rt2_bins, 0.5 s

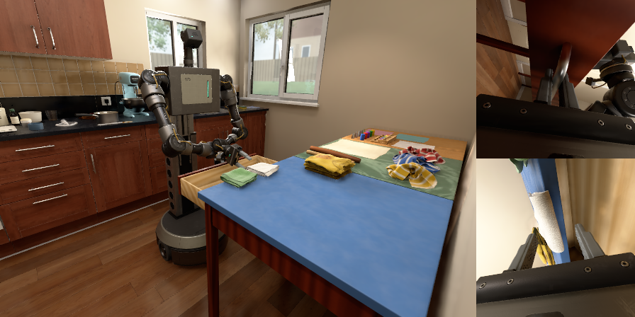R 556 14 853, 94 11 -31, -31 -4 -95, 62. L 331 42 757, 87 -48 -10, 11 -1 99, 12. Base. Camera 1320 -784 1266, -68 65 -33, 69 73 2

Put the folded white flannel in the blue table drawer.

0 158 132 125 128 128 128 112 128 128 128 128 128 128 255 128 128 128
